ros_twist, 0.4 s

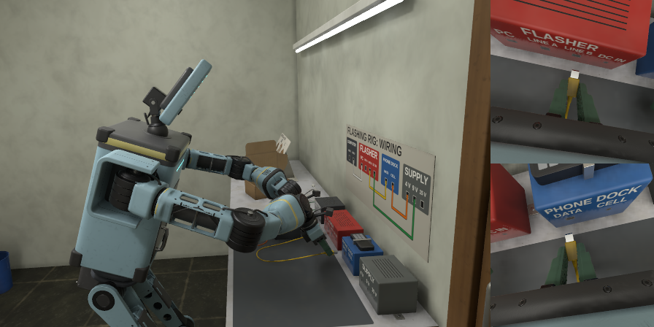R 651 -58 48, 53 1 -85, 0 -100 -1, 16. L 651 99 50, 53 -1 -85, -1 -100 0, 16. Base. Camera 346 -1187 647, 2 97 -23, 100 -4 -6

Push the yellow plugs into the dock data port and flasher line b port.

right_twist: {linear: {x: 0.031, y: -0.014, z: -0.007}, angular: {x: 0.00, y: -0.02, z: -0.02}}
right_gripper: {position: 0.000}
left_twist: {linear: {x: 0.031, y: 0.007, z: -0.003}, angular: {x: -0.02, y: 0.00, z: 0.02}}
left_gripper: {position: 0.000}
cmd_vel: {linear: {x: 0.000, y: 0.000}, angular: {z: 0.000}}
